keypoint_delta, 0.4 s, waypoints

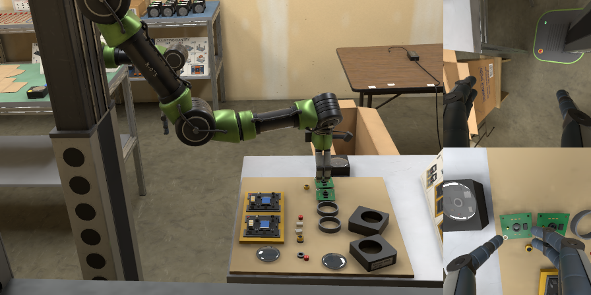R 240 778 1350, 0 100 0, -3 0 -100, 45, tips 0 -32 145, 12 30 147, -12 31 147. L -170 731 1646, 33 94 -4, -94 34 11, 126, tips 0 75 145, 12 -74 147, -12 -74 147. Base. Camera 1762, -3 45 89, 100 6 0

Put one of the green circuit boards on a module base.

R501521501499501505499501496t500500501i500500500m500500500 L500500500501500500500500500 B500500500
